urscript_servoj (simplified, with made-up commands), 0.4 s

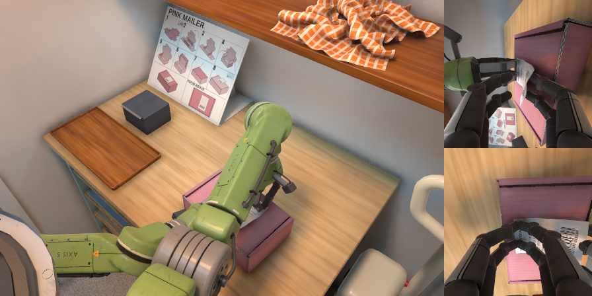R joints -17 18 37 49 132 130 -25, 574 -51 889, 0 -1 -100, -100 9 -1, 0, tips 18 -3 145, 18 6 146, -18 3 145, -18 -6 145. L joints -50 -27 30 96 -34 -65 76, 483 -36 919, 90 -8 -43, -42 4 -91, 27, tips 19 26 147, 18 -17 147, -18 -18 146, -18 20 147. Torso joints 745. Base. Camera 147 -325 1580, 51 48 -71, 68 -73 0
right: servoj([-0.2923, 0.3068, 0.6533, 0.8473, 2.3119, 2.2683, -0.4424])
right: rq_move(255)
right: set_thumb([0.018, -0.003, 0.145])
right: set_index([0.018, 0.006, 0.146])
right: set_middle([-0.018, 0.003, 0.145])
right: set_ring([-0.018, -0.006, 0.145])
left: servoj([-0.8806, -0.4714, 0.5251, 1.6674, -0.5873, -1.1354, 1.3252])
left: rq_move(201)
left: set_thumb([0.019, 0.026, 0.147])
left: set_index([0.018, -0.017, 0.147])
left: set_middle([-0.018, -0.018, 0.146])
left: set_ring([-0.018, 0.020, 0.147])
set_torso([0.745])
set_base([0.000, 0.000, 0.0000])

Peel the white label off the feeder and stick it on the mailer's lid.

right: servoj([-0.2903, 0.3078, 0.6356, 0.8445, 2.3266, 2.2516, -0.4324])
right: set_thumb([0.018, 0.024, 0.129])
right: set_index([0.018, -0.033, 0.118])
right: set_middle([-0.018, -0.034, 0.119])
right: set_ring([-0.018, 0.030, 0.119])
left: servoj([-0.9228, -0.5078, 0.5275, 1.7017, -0.5952, -1.1750, 1.3672])
left: rq_move(189)
left: set_thumb([0.018, 0.028, 0.148])
left: set_index([0.018, -0.019, 0.147])
left: set_middle([-0.018, -0.020, 0.146])
left: set_ring([-0.018, 0.028, 0.147])
set_base([0.000, 0.000, -0.0004])
